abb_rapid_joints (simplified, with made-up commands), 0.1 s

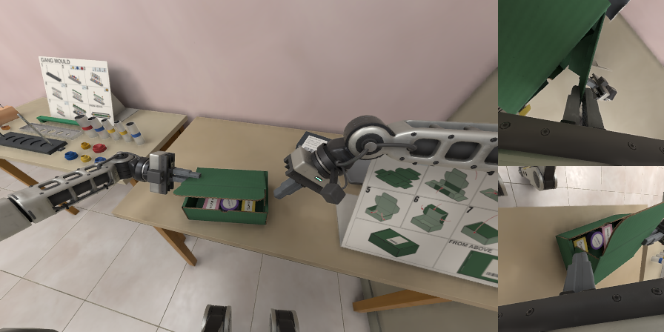R joints 91 52 -100 123 -81 49 66, 359 -59 146, 0 58 -82, 0 82 58, 0. L joints 39 57 -59 83 -25 71 -164, 416 169 122, -7 -99 -11, 50 -13 86, 6. Torso joints 407. Base. Head 3 46. Camera 120 4 481, 70 4 -72, 5 -100 0
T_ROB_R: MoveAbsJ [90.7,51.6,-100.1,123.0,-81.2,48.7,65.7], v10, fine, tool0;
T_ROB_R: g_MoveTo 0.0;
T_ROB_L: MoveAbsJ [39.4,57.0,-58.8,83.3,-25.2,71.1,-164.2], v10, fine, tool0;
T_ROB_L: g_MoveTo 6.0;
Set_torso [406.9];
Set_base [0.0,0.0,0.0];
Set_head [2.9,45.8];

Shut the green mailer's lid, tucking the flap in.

T_ROB_R: MoveAbsJ [95.7,51.4,-96.5,128.2,-78.5,52.3,72.8], v300, fine, tool0;
T_ROB_L: MoveAbsJ [39.6,57.2,-58.9,83.5,-25.7,70.6,-163.9], v20, fine, tool0;
T_ROB_L: g_MoveTo 0.0;
